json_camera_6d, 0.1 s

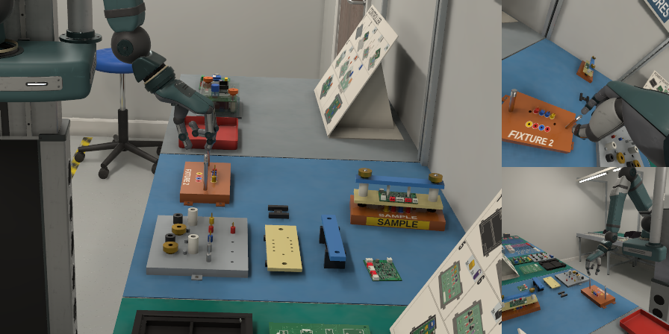R -105 -47 1670, 6 90 43, 95 8 -29, 14, tips 15 26 124, 15 68 126, 7 44 74. Base. Camera 679, 4 -93 -36
{"arm": {"position": [-0.105, -0.047, 1.670], "rotation": [0.293, -0.426, 0.856, 0.955, 0.078, -0.287], "gripper": 0.014, "thumb": [0.015, 0.026, 0.124], "index": [0.015, 0.068, 0.126], "middle": [0.007, 0.044, 0.074]}, "base": [0.000, 0.000, 0.000]}

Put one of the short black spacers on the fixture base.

{"arm": {"position": [-0.112, -0.032, 1.632], "rotation": [0.422, -0.434, 0.796, 0.903, 0.122, -0.412], "gripper": 0.014, "thumb": [0.015, 0.026, 0.124], "index": [0.015, 0.068, 0.125], "middle": [0.006, 0.044, 0.074]}, "base": [0.000, 0.000, 0.000]}
